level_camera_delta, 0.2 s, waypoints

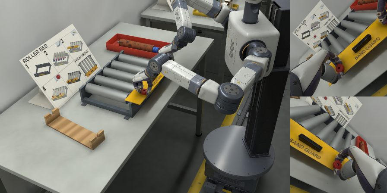R 60 926 1475, 0 100 -1, -88 0 47, 22, tips 14 27 124, 25 65 126, 7 65 125, -10 43 56, -22 42 51. L -53 925 1261, 1 100 -1, 80 -1 -60, 22, tips 15 -28 124, 25 -66 125, 5 -65 125, -10 -43 56, -22 -42 51. Base. Camera 1032, -3 60 80, 100 5 0

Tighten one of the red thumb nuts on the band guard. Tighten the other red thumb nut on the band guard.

R500500499499533499485t505524492i496487495m499490496r500500500l501499501 L499500499500501500485t495469487i497516494m500514494r500500500l500500500 B500500500
